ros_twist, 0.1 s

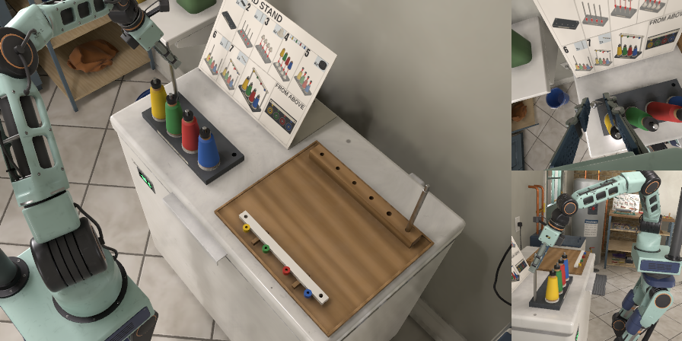R 559 399 184, 42 -4 -91, -9 -100 0, 32. Base. Camera -35 -553 1209, 40 42 -82, 72 -70 -1

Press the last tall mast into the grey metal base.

twist: {linear: {x: 0.001, y: -0.001, z: 0.211}, angular: {x: 0.00, y: 0.00, z: 0.00}}
gripper: {position: 0.032}
cmd_vel: {linear: {x: 0.000, y: 0.000}, angular: {z: 0.00}}
